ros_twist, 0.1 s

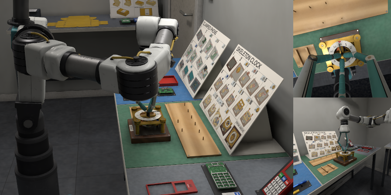R 432 -130 100, 0 0 -100, -72 -69 0, 8, tips 0 -10 199, 9 5 199, -9 5 199. Camera 180 -1413 683, 17 91 -38, 98 -19 -1

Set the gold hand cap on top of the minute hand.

twist: {linear: {x: 0.001, y: -0.003, z: -0.008}, angular: {x: 0.00, y: 0.00, z: 0.00}}
gripper: {position: 0.000}
thumb: {thumb_x: 0.000, thumb_y: 0.000, thumb_z: 0.000}
index: {index_x: 0.000, index_y: 0.000, index_z: 0.000}
middle: {middle_x: 0.000, middle_y: 0.000, middle_z: 0.000}
